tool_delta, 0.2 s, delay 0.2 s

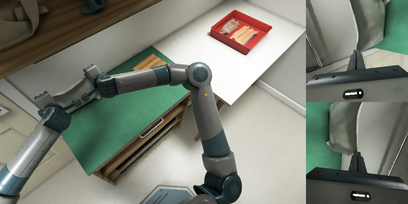R -313 634 540, -58 50 64, -34 -86 37, 2. L -464 639 407, -58 51 64, 34 86 -38, 2. Base. Camera 903, 0 85 52, 100 0 0

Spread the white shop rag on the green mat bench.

R500435485505500500499 L499563485495500500501 B500500500
